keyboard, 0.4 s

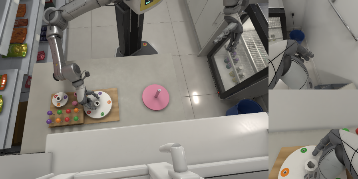R -212 891 253, 59 80 -12, -21 0 -98, 32, tips 13 18 134, 16 85 135, 6 47 80, -11 44 72. L 464 610 469, -35 66 -67, -90 -44 4, 104, tips 9 10 133, 25 -112 135, 6 -113 135, -11 -113 131. Base. Camera 950, 2 93 36, 100 -2 0

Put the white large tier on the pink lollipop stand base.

R> f8 x6 thumb 0 2 0 index 0 -6 0
